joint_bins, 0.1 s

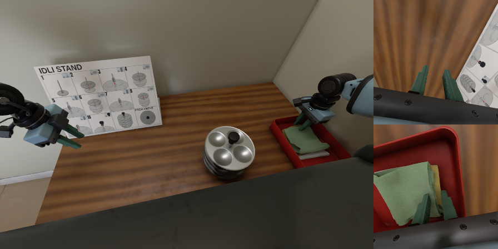R joints 98 76 -100 80 91 -72 95, 427 -574 51, -6 0 -100, 100 0 -6, 22. L joints 129 58 -125 105 -72 61 125, 468 295 143, -1 -26 -97, 100 -4 0, 30. Torso joints 460. Base. Camera 153 -14 567, 58 -12 -80, -20 -98 0

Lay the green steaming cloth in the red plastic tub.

128 130 129 131 127 131 127 51 128 128 128 128 128 128 128 70 128 128 128 128
